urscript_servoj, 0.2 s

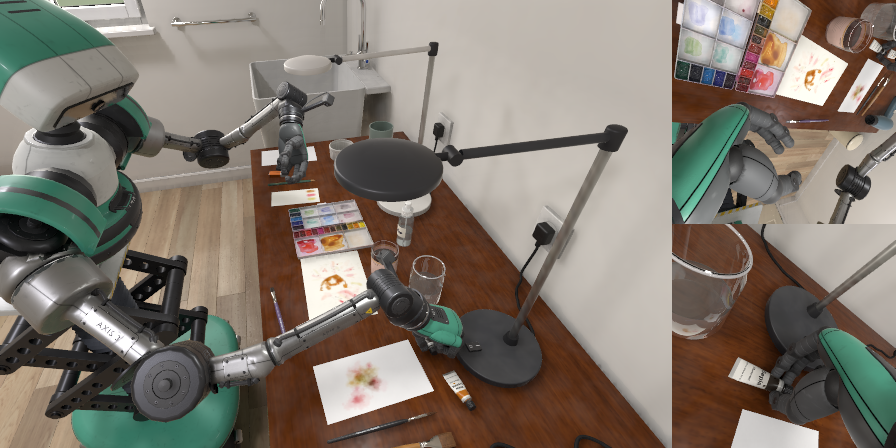R joints 65 40 -37 69 42 -65 19, 709 -343 16, 0 0 -100, 100 -10 0, 12, tips 14 31 124, 24 58 125, 6 57 125, -10 40 62, -21 39 56. L joints 59 31 -22 98 100 -101 111, 492 54 214, -40 -92 -2, -22 8 97, 28, tips 15 -25 124, 24 -68 125, 7 -68 125, -10 -40 66, -21 -39 59. Torso joints 148. Camera 456 -689 654, 15 76 -64, 98 -21 -3
servoj([1.1344, 0.6928, -0.6405, 1.2113, 0.7263, -1.1289, 0.3359]) # right
rq_move(224) # right
set_thumb([0.014, 0.031, 0.124]) # right
set_index([0.024, 0.058, 0.125]) # right
set_middle([0.006, 0.057, 0.125]) # right
set_ring([-0.010, 0.040, 0.062]) # right
set_little([-0.021, 0.039, 0.056]) # right
servoj([1.0292, 0.5366, -0.3839, 1.7131, 1.7416, -1.7562, 1.9330]) # left
rq_move(181) # left
set_thumb([0.015, -0.025, 0.124]) # left
set_index([0.024, -0.068, 0.125]) # left
set_middle([0.007, -0.068, 0.125]) # left
set_ring([-0.010, -0.040, 0.066]) # left
set_little([-0.021, -0.039, 0.059]) # left
set_torso([0.148])

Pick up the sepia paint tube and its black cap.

servoj([1.1587, 0.7009, -0.6308, 1.2338, 0.7337, -1.1706, 0.3359]) # right
rq_move(255) # right
set_thumb([0.016, 0.046, 0.120]) # right
set_index([0.023, 0.050, 0.122]) # right
set_middle([0.006, 0.051, 0.122]) # right
set_ring([-0.010, 0.040, 0.059]) # right
set_little([-0.021, 0.039, 0.054]) # right
servoj([1.0286, 0.5371, -0.3834, 1.7139, 1.7420, -1.7561, 1.9330]) # left
set_thumb([0.015, -0.025, 0.125]) # left
set_middle([0.006, -0.067, 0.125]) # left
